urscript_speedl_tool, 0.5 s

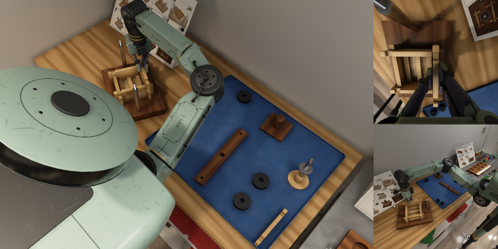R -156 922 920, 0 100 0, 95 0 32, 11. Base. Camera 1046, 2 82 57, 100 -2 0

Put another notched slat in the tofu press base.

speedl(in_tool([0.000, 0.001, 0.025, 0.00, 0.00, 0.00]), a=5)
rq_move(255)
set_base([0.000, 0.000, 0.000])
